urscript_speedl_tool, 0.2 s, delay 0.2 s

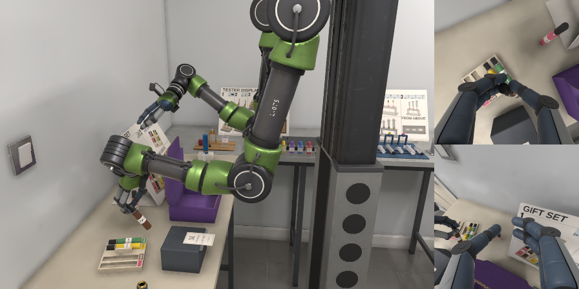R -264 353 1208, -73 64 -24, -31 0 95, 18, tips 0 -18 146, 12 17 147, -12 17 147. L -272 534 955, -26 94 22, 61 -1 79, 7, tips 0 12 144, 12 -8 145, -12 -15 147. Base. Camera 1531, -1 34 94, 100 2 0

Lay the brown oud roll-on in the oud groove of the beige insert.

speedl(in_tool([0.000, 0.000, 0.000, 0.00, 0.00, 0.00]), a=5) # right
rq_move(219) # right
set_thumb([0.000, 0.000, 0.000]) # right
set_index([0.000, 0.000, 0.000]) # right
set_middle([0.000, 0.000, 0.000]) # right
speedl(in_tool([-0.004, -0.122, 0.068, 0.13, -0.52, -0.39]), a=5) # left
rq_move(255) # left
set_thumb([0.000, 0.000, 0.000]) # left
set_index([0.000, 0.000, 0.000]) # left
set_middle([0.000, 0.000, 0.000]) # left
set_base([0.000, 0.000, 0.00])
